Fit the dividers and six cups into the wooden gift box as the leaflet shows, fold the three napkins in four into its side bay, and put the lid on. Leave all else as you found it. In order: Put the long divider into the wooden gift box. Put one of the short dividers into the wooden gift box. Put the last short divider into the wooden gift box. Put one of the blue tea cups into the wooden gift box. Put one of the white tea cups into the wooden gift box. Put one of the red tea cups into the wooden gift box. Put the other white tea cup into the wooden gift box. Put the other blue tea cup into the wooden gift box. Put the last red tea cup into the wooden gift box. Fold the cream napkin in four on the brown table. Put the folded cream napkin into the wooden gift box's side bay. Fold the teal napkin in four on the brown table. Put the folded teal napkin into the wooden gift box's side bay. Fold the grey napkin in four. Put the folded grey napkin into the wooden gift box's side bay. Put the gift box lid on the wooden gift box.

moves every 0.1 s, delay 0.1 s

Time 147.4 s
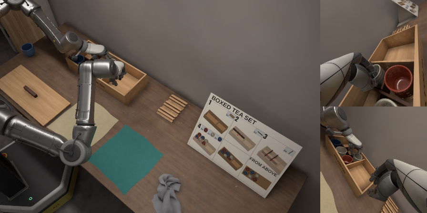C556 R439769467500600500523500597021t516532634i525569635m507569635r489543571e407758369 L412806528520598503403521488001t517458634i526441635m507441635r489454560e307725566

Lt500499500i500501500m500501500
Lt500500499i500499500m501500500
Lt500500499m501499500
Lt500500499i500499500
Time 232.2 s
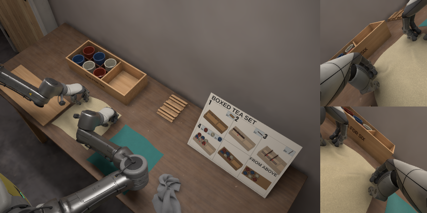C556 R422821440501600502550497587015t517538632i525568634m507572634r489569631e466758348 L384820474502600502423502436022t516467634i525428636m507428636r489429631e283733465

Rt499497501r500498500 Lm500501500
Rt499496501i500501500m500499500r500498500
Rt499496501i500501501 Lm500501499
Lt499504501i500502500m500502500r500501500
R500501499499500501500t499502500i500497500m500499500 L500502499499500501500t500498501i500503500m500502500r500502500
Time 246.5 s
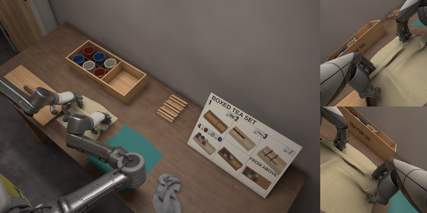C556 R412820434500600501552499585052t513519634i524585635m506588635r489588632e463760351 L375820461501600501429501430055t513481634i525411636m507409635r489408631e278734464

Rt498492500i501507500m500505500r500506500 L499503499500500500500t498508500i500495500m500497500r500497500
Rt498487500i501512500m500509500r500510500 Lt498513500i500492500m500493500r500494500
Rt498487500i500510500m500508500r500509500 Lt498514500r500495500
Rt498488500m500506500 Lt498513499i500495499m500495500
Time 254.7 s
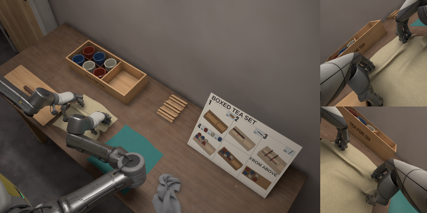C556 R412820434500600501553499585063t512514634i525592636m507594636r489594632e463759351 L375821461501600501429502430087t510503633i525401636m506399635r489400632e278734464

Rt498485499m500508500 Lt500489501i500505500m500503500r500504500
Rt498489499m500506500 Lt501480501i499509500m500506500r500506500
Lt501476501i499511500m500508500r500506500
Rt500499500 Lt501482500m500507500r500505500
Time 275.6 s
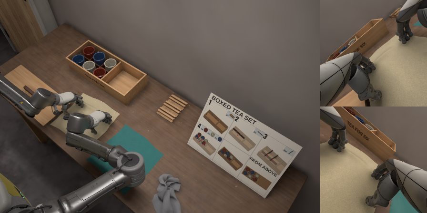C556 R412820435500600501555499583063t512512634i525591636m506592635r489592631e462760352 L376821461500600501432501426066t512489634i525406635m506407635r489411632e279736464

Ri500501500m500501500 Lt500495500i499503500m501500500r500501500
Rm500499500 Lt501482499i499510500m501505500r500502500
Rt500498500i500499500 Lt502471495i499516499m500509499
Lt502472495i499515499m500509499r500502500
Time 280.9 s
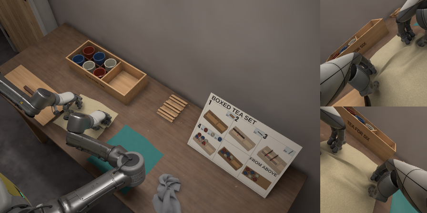C556 R412821435500600501555499583037t515527633i524579635m506582635r489582631e462760352 L376821461501600501432501426028t516467632i524424634m507421634r489420631e279736464

Rt498487502i501508501 Lt498506502i500499501m500501501r500504500
Rt498489500i500506500m500506501r500504500 Lt498511502i501493501m500495501r500495500
Rt498488500i500506500m500509501r500506500 Lt497517501i501487501m500490501r500488500
Rt498488500m500509500 Lt497517501i501487501m500490501r500488500
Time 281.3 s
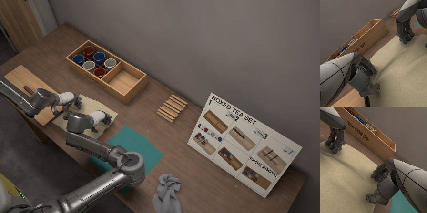C556 R412820435500600501555499583055t513515634i525586636m506586636r489586631e462760352 L376820460501600501432501426042t514476634i525418635m507416635r489417632e279736464

Rt499495500m500507500 Lt497515500i500490500m500494500
Rt500501500m500505500 Lt498511500i500493500m500497500
Rt500504500i500498500m500501500r500499500 Li500494500
Rt501511499i500494499m500497499r500495500 Li500496499
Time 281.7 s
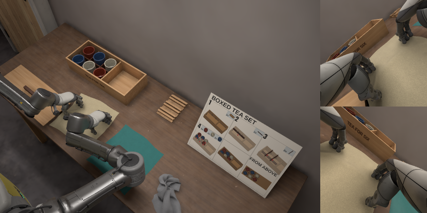C556 R412820435500600501555499583061t512511634i525587636m506591635r489588631e462760352 L376821460501600501432501426066t512492634i525409636m507410635r489410632e279736464

Rt501519498i499490499m500493499r500494500
Rt501520497i499489498m500492499r500494500 Lt500492500i500504500m500502500r500503500
Rt500511499i500493499m500493500r500494500 Lt501480498i500511500m500505499r500505500
Rt499502500i500496500m500494500r500493500 Lt502470496i499517499m500508499
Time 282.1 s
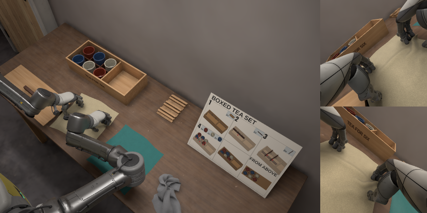C556 R412821435500600501555499583032t515530632i524575634m506582634r489580631e462760352 L376821460500600501432501426051t513481634i525414635m507414634r489413632e279736464

Rt499497501r500493500 Lt502473496i499514499m500508499r500504500
Rt499497501i500500501 Lt500488498m500506500r500504500
Rt498495501i500504501m500501501r500501500 Lt498503500i500500501m500501500r500501500
Rt498490501i501509501m500506501r500509500 Lt496517503i501492501m500495501r500497500
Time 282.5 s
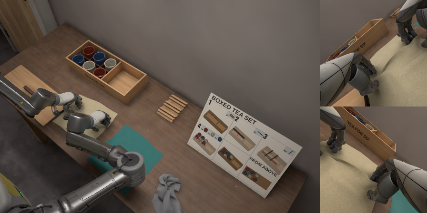C556 R412821435500600501555499583034t515527633i524575635m506579635r489575631e462760352 L376821461501600501432501426026t516464631i524424634m507420634r489417632e279736464

Rt498488501i501511501m500508501r500512500 Lt496522503i501488501m500492501r500494500
Rt498489500i501510500m500507500 Lt497517502i501488501
Rt499492500i500507500m500505500 Lt498511500i501491500
Rt499494500 Lt499508500i500495500
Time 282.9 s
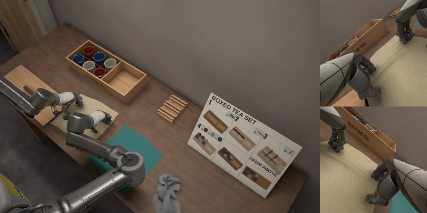C556 R412821435500600501555499583056t513516634i525588635m506587635r489587631e462760352 L376821461500600501432501426057t513485634i525411635m507412635r489411632e279736464

Ri499500500r500501500 Lt499506500i500496500m500499500
Rt500498501i500501500m500502501r500499500 Lt500502500
Rt500501500m500501500 Lt500498500i501500500r500503500
Rt501512499i500495500m500497500r500496500 Lt501488500i500506500m500503500r500505500
Rt502522497i499488499m500494499 Lt502478497i499512499m500506499
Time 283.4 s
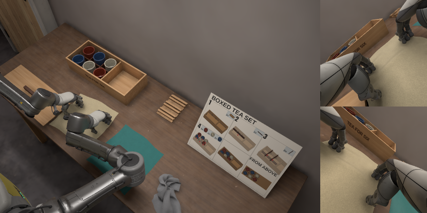C556 R412820435500600501555499583057t513515634i525589636m506588635r489586631e462760352 L376821460500600501432501426060t512487634i525410635m507412635r489413632e279736464

Rt502530494i499483498m500491499r500497500 Lt502469494i499516498m499509499r500503500
Rt501519496m500491499r500495500 Lt501480496i499512498m500508499r500505500
Rt499505499m500493500r500492500 Lt499495500i500507500m500506500r500507500
Rt498496502m500495500r500491500 Lt498505503i500502501m500504501r500508500
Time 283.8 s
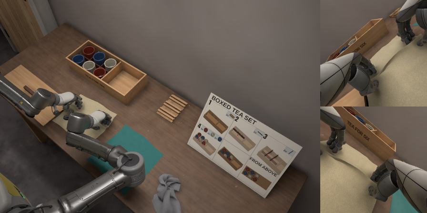C556 R412821435500600501555499583016t518542630i524571634m506577634r489579631e462760352 L376821461500600501432501426019t517460630i524426634m507422634r489420632e279736464

Rt497493503i501501501m500499501r500495500 Lt498507503i500499501m500501501r500504500
Rt497488503i501506502m500504501r500503500 Lt497512502i500495501m500497501r500497500
Rt497482502i501511501m500508501r500509500 Lt497517502i501490501m500493501r500492500
Rt497483502i500511501m500508501r500509500 Lt497516501i501490501m500492501r500491500
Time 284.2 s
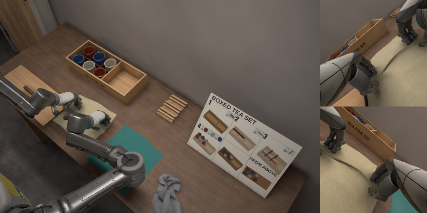C556 R412821435500600501555499583028t516532633i525574635m507577635r489577631e462760352 L376821460501600501432501426030t515469633i524424635m506422635r489422632e279736464

Rt498486500i500509500m500506500 Lt498514501i501491501m500493501
Rt498490500i500503500m500504500 Lt498511500i500494500m500495500
Rm500501500 Lt499508500m500496500
Rt499497500m500501500 Lt500503500i500498500m500498500r500501500
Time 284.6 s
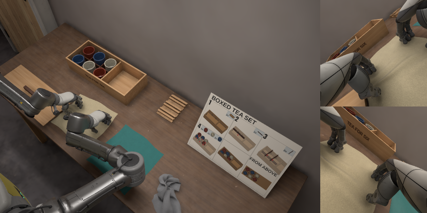C556 R412821435500600501555499583051t513517634i525584635m507584635r489584631e462760352 L376821460501600501432501426055t513485634i525414635m507414635r489414632e279736464

Rt500501500r500498500 Lt501493500i500503500m500501500r500504500
Rt501512499i500494500m500498500r500495500 Lt502481498i500510499m500505499r500505500
Rt502523496i499489498m500494499r500496500 Lt503470495i499515498m500508499
Rt502529493i499485497m500492498r500497500 Lt502471493i499515497m500509498r500503500
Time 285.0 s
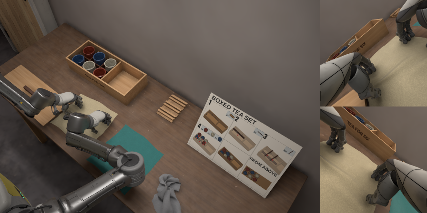C556 R412821435500600501555499583043t514523633i525581635m507583635r489581631e462760352 L376821460500600501432501426040t514475633i525420635m507417635r489418632e279736464

Rt501518496i499489498m500493499r500496500 Lt500487497i499509499m500507499r500506500
Rt497485504i501505502m500500502r500499500 Lt498501501i500503500m500505500r500508500
Rt496477506i501511503m500504502r500503500 Lt497507503i500499501m500501501r500505500
Lt497513503i501494501m500497501r500498500
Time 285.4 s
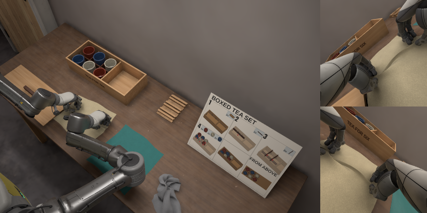C556 R412821435500600501555499583032t515529633i525576635m507578635r489579631e462760352 L376821461500600501432501426015t517460631i524431633m507426634r489426632e279736464

Rm500504501r500502500 Lt497518503i501489502m500494501r500493500
Rt499495500m500501500 Lt497517502i501489501m500493501r500492500
Rt499495500 Lt498513501i501490501
Lt498510501i500493501
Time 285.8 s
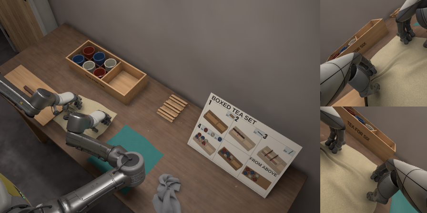C556 R412820435500600501555499583041t514523634i525580636m507580635r489581631e462760352 L376821460501600501432501426039t514475633i525421635m507420635r489419632e279736464

Rt499496500
Ri500499500 Lt499504501i500497501r500501500
Rt500503500i500497500m500499500r500497500 Lt500499500i500499500r500503500
Rt501512499i500493499m500497500r500493500 Lt501488498i500506499m500502499r500505500
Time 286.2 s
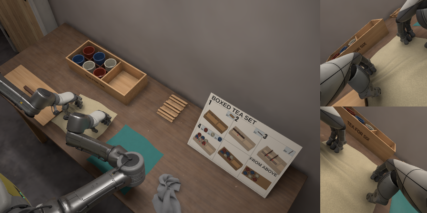C556 R412820435500600501555499583041t514522634i525578636m507580635r489579631e462760352 L376820460500600501432501426047t513481634i525417635m507418635r489420632e279736464

Rt502520496i499489498m500495499r500494500 Lt502477495i499512498m500506499
Rt502520495i499489497m500494498r500495500 Lt503470492i499516497m500508498
Rt500509498i500494499m500495499r500496500 Lt501480495i499512498m500507499r500503500
Rt497484504i501510502m500504502r500505500 Lt499496500i500505500r500505500
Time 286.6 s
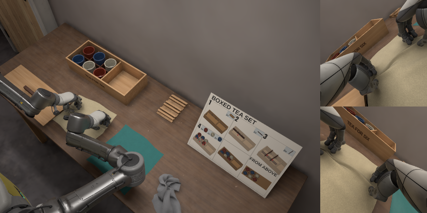C556 R412821435500600501555499583014t517540631i524567633m506573634r489572631e462760352 L376821461500600501432501426006t519452628i524433633m507427633r489424632e279736464

Rm500505502 Lt497506503i500500501m500502501r500506500
Ri500510501m500506501 Lt497509504i501498501r500506500
Rt499493500i500504500 Lt498507503m500501501r500505500
Rt499495500i500501500m500501500 Lt498506502i501498501
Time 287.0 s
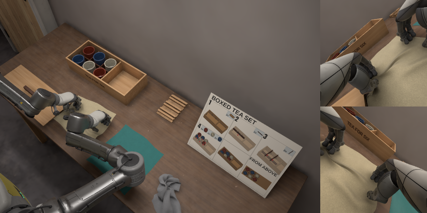C556 R412820435500600501555499583038t514525634i525579635m507579635r489579631e462760352 L376821461500600501432501426015t517461632i524432634m507428634r489431632e279736464

Rt499495500 Lt499504501i500498501m500501501
R500499499m500499500 L500499499t499504501i500498501r500501500
R500500499t500499500i500499500m500499500 Lt499504501
R500501499t500501500r500499500 L500500499t499504501i500498501r500498500
Rt501509499i500496500m500499500r500495500 Lt499505501m500499500r500496500
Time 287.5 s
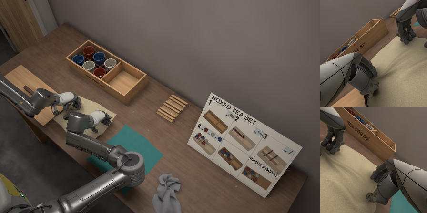C556 R412820435500600501555499583041t514522634i525578635m507578635r489579631e462760352 L376821461500600501432501426019t516466633i525430635m507429635r489433632e279736464

Rt501515497i499493498m500497499 Li500498501r500495500
R500501499t501517496i499492498m500496499r500496500 Lt499505501
Rt500508498i500495499r500497500 Li501497501
Rt498489502i501506501m500503501r500505500 L500501499t499504501
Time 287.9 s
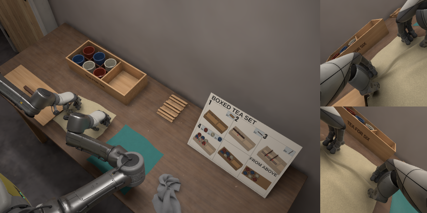C556 R412821435500600501555499583020t517537631i524571634m506575634r489574631e462761352 L376820461501600501432501426023t515468634i524430635m507428635r489427632e279736464

Ri501508502 Lt499504501
Rm500505502 Li500497500
Rt499494501i500504501r500501500 Lt499504500i500497500
Rt499495501
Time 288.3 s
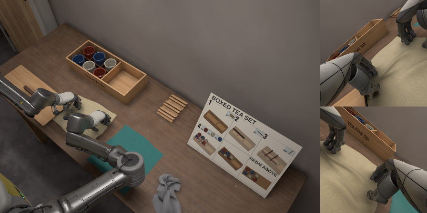C556 R412821435500600501555499583035t515526633i525577635m506578635r489579631e462760352 L376820461500600501432501426025t515469634i525428635m507428635r489427632e279736464

hold
Lt499504501
Lt500498500i500501500r500503500
Rt500498501i500499500m500500501r500499500 Lt501491498i499505499m500502500r500505500
Rt500503501i500495500m500496500r500496500 Lt501484496i499509498m500504499
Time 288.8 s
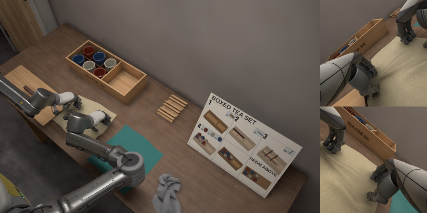C556 R412820435500600501555499583038t514524634i525579636m506578635r489578631e462760352 L376820461500600501432501426024t515469634i525429635m507428635r489430632e279736464

Rt500504499i500497499m500498499r500494500 L500501499501500499500t501485496r500503500
Rt501511498i500493499m500496499r500494500 Lt500492498i500505499m500503499r500502500
Rt501516496i499492498m500495499r500495500 Lt499497500m500502500r500503500
R501501499501500499500t501513497 Lt499498500i500502500m500502500
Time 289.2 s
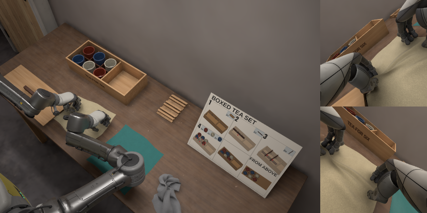C556 R412821435500600501555499583022t516534633i525571634m506573635r489571631e462760352 L376821461501600501432502426005t518456631i524436633m507433634r489434632e278737464

Rt500508498i500495499r500498500 Lt499498500i500502500m500502500r500503500
R500500498t499504500i500497500m500498500r500498500 Lt499497499i500503500m500503500
Rt499503500m500498500r500498500 L500499498501500499500t499497499r500502500
Rt499503500i500497500m500497500r500497500 Lt499497499i500503499m500502500r500502500
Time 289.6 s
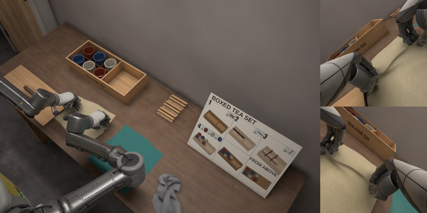C556 R412821435501600501555498583009t517542631i524565634m506569634r489568631e462761352 L376821460502600502432503426001t518455631i524438634m507436634r489437632e278737464

R500500499501500500500t499503499i500497500m500497500r500497500 Lt499497499i499503499m500502500r500502500
Rt499503499i500497499m500497500r500497500 L500500499t499496499
Rt499503499i500497499m500497500r500497500 L500500499501500499500t499496499
Rt499502500i500498500 Lt499496499i500504499m500502499r500501500
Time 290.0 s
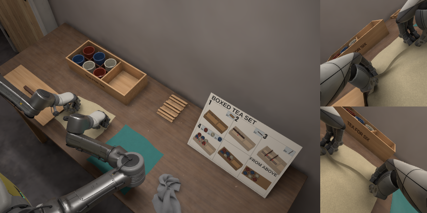C556 R412821435501600502555498583002t518545630i524562633m506565634r489564631e462761351 L376821461503600503432504426001t518454631i524438634m507437634r489439632e278737464

R499499498501500499500t499502500r500498500 L499499499501500499500t499496499
Rt499502500i500498500m500499500 Lt499496499
Rt499503500m500498500r500498500 Lt499496499m500502500r500501500
R500500499501500500500t499503499i500498499m500498500r500498500 Lt499495499
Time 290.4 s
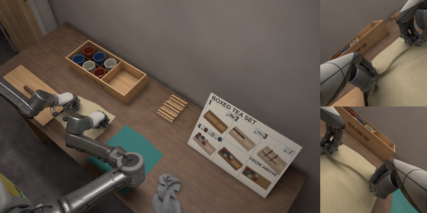C556 R412821435502600503555496583000t518546631i524561634m506564634r489562631e462761352 L376821461504600503432505426000t518454632i524438634m507437634r489440632e277738464

R500500499502500499500t499503499i499497499m500498500r500498500 Lt500495499i499505499
Rt499503499m500498500r500498500 Lt500495498m500503499r500501500
Rt499503499 Lt500494498i499506498r500502500
Rt499504499i500496499 Lt500494498
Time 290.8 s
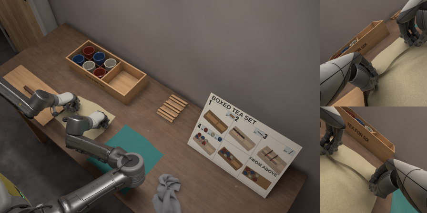C556 R412821435503600505555495583000t518547631i524561634m506562634r489560631e462762351 L376821461504600503432505426000t518454632i524438635m507438634r489442632e277738464

Rt499504499m500499500 Lt500494498
Rt499504499 Lt500494498m499503499
Rt499504499m500498500r500499500 Lt500494498
Rt499504499i499495499 Lt500494498
R500498499t499505499r500499500 L500498499t500494498i500506498m500503499
R500496499t500505498r500499500 L500496499t500494498
R501493498t500506498i500494498m500498499r500498500 L500494499t500493498
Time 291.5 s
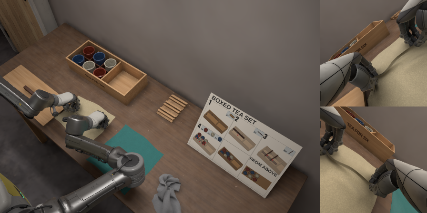C556 R412820435503600504555495583000t518547632i524561634m506561634r489559631e462761351 L376820461504600503432505426000t518454632i525438635m506438634r489442632e277737464

R501491498t500506497 L500491499t500493498
R501489498t500506498 L500489498t500493498
R501488498t500506498m500499500 L500488498t500493497i499507498m500503499r500501500
R501487499t500506498 L499487499t500493497
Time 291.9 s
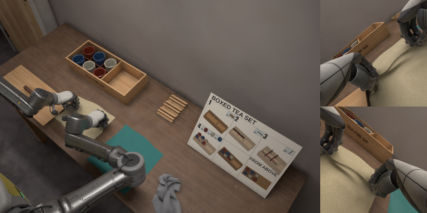C556 R412816435503600505555495583000t518547632i525560634m506559634r489557631e463759351 L376816461504600503433505426000t518454632i525438635m506438635r489442632e276735464

R501485499t500506498 L499485500t500493497
R500483498t500506498m500499500e502488501 L500483499t500493498m500503499
R500481498t500506498e502487501 L500482498t500492498
R500480499t500506498e501487502 L500480499t500492497
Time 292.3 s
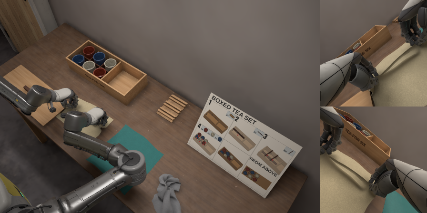C556 R412811435503600505555495583000t518547632i525560634m506559634r489557631e464755351 L375810461504600503432505426000t518455632i525439635m506439635r489443632e275730463

R500480499t500506498r500499500e501487502 L500479499t500492497i498507498m500504499r500501500
R500486499t500506497i498494498 L500485499t500492497
Rt500506497 Lt500492497i499508497
Rt500506497 Lt500491497
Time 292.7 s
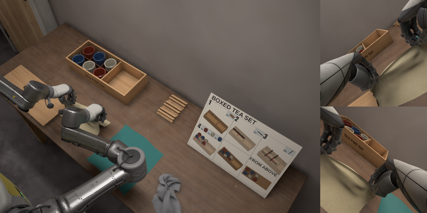C556 R412804435503600505555495583000t518547632i525560634m506559634r489556631e464751352 L375804461504600503432505426000t518455633i524439635m507440635r489444632e273727462

Rt500507498m500499500 Lt500491497m500504498
Rt500507498 Lt500491497
R500499498t500507498 Lt500491497
Rt500507497i499493498 Lt500491497
Rt500507497 Lt500491497
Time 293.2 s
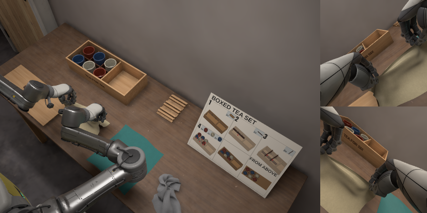C556 R412804435503600504555495583000t518547632i524560635m506559634r489556631e464751352 L375804461504600503432505426000t518455633i525439635m507440635r489444632e274727462

Rt500507497m500498499 Lt500491496
R498498499t500508497 L503498498t500491496
R495497499t500508497 L506497497t500491496
R491496498t500508498 L510496496t500491497
R487495498t500508498 L514495495t500491497e517497504
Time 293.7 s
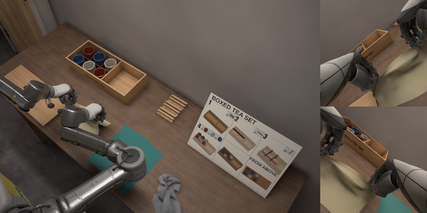C556 R411803435503600504555495583000t518546632i524560635m506558634r489556631e463751353 L377803460504600503433505426000t518455632i525439635m507440635r489444632e276727463

R484494499t500508497r500499500 L518493494t500491497
R482493499t500508497i499492497m500498499 L520493493501501500500t500491497
R482493498t500508497 L520493493t500491497
R482493498t500508497 L520493493t500491497
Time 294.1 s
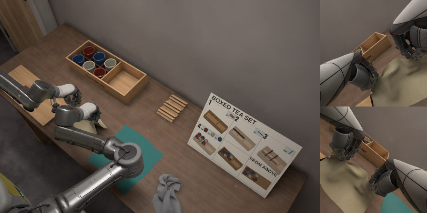C556 R404801435502600505554494584000t518547633i525560635m507558634r489555631e460750357 L385801458504600503431505427000t518455633i525439635m507440635r489444632e284726464

R482493499t500508497 L520493493t500491497
R500499499500500500500t500508497 L500499499t500491497
Rt500508497 Lt500491497
Rt500508497 Lt500491497
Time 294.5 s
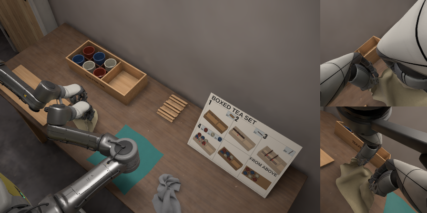C556 R401800435503600505555494584000t518547633i525560635m507558634r489555631e459750359 L388800458504600504432505427000t518455633i525439635m507440635r489444632e287726465

R500499498t500508497 Lt500491497
Rt500508497 Lt500491497
Rt500508497 Lt500491497
Rt500508497 Lt500491497
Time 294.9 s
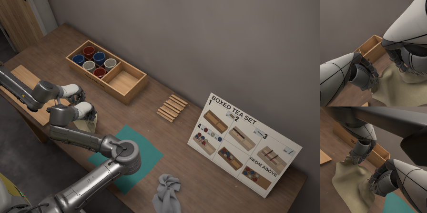C556 R401800435503600505555494584000t518547633i525560635m507558634r489555631e459750359 L388800458504600504432505427000t518455633i525439635m507440635r489444632e287726465

Rt500508497 Lt500491497
Rt500508497 Lt500491497
Rt500508497 Lt500491497r500501500
Rt500508497 Lt500491497
Rt500508497 Lt500491497
R502498497t500508497 L498498500t500491497
R505498495t500508497 L496497502t500491496
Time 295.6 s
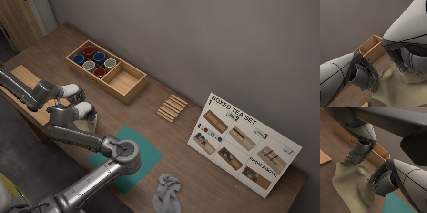C556 R401800435503600505555494584000t518547633i525560635m507558634r489555631e459750358 L388800458504600504432505427000t518455633i525439635m507440635r489445632e287726465

R509497493t500508497 L493496504t500491496
R513495492t500508497 L490495506t500491497
R515493495t500508497 L489492506499501500500t500490497
R515491499t500508497 L489489504t500490497i498508498
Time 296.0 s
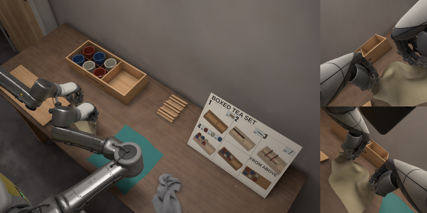C556 R406798432503600505555494584000t518547633i525560635m507558634r489555631e463749354 L384798461504600503431505427000t518455633i525439635m507440635r489445632e281724464

R515489502t500508497 L490487504500501500500t500491497
R515488504t500508497e505489495 L493486504500502500500t500490496
R516489506t500508497 L497487506t501490496i499509497m499504499
R515490507500501500500t500508497 L502489509t501490496r500501500
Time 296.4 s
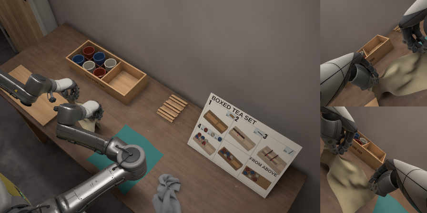C556 R412794434503600505555494584000t518547633i525560635m507558634r489555631e465745351 L381793463504600503430505429000t518455633i525439636m507440635r489445632e276721462

R514491509t500508497 L506492511t501489496e506493500
R513492511t500508497 L508493512t501489496i498508497m500504498
R513492512t500508497 L510493512t501489496
R512492512t500508497 L510493512t501489496
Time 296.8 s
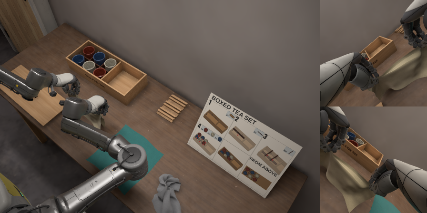C556 R418791439503600504555495583000t518547633i525560635m507558634r489555631e466743351 L384790468504600503430505429000t518455633i525440635m506440635r489446632e278718462

R512492513t500508497 L509493513t501489496m500504498
R512493513t500508497 L509493513t501489496
R512493512t500508497 L510493512t501489496
R512493512t500508497 L510493512t501489496
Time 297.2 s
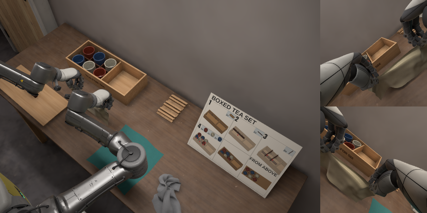C556 R424788446503600504555495583000t518547632i525560635m507558634r489555631e465741352 L389788475504600503430504429000t518455633i525440636m506440635r489446632e281718462

R512493512t500508497e498493503 L508493512t501489496
R511493511t500508497e498494504 L508494511t501489496
R509494507t500508497 L506495508t501489496
R507496504t500508497 L504496505t501489496
